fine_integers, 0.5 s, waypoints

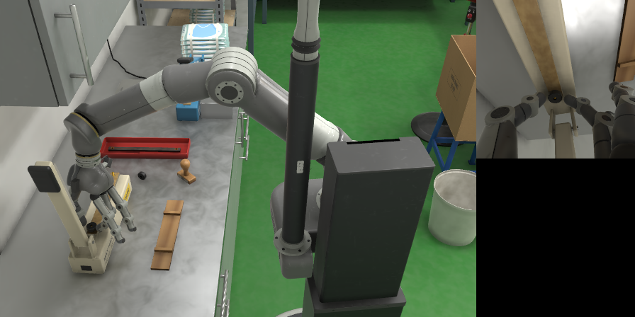R 103 662 1005, -23 11 -97, -43 -90 0, 32, tips 0 -30 175, 30 103 173, 0 26 177, -30 105 171. Base. Camera -863 333 1980, 77 -5 -63, -8 -100 -2
10333,66232,100508,-29816,6707,3922,3239,0,-3003,17526,3034,10254,17252,0,2565,17669,-3034,10543,17139,0,0,0

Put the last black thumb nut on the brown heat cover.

14258,63529,104545,-30072,6996,2627,3892,0,-3161,17518,3034,12378,15714,0,2969,17769,-3034,12312,15807,7,0,-2
